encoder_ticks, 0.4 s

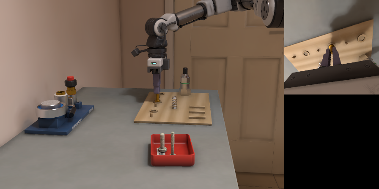R joints 81 97 -104 121 -91 75 -137, 620 -152 56, 0 0 -100, -6 -100 0, 8. Torso joints 659. Base. Camera 474 1038 360, 16 -95 -26, -99 -16 -2
2969,3150,869,3429,1011,2897,494,8,659,0,0,2048

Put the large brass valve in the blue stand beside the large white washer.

2959,3184,926,3425,1072,2928,494,0,659,0,0,2048
